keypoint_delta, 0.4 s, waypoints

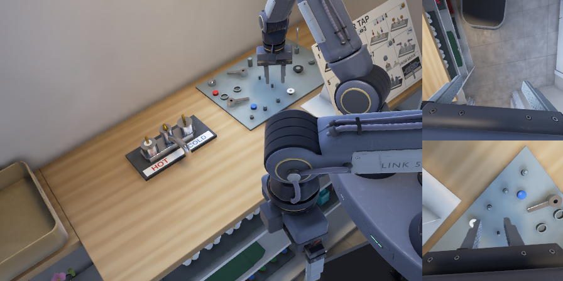R 94 870 1115, -1 100 0, -100 -1 8, 40. L 47 592 339, 0 100 0, 35 0 -94, 110. Base. Camera 974, -10 71 70, 99 14 0

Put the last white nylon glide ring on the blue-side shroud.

R555543528500500494502501507 L500500500500500501500500501 B500500500
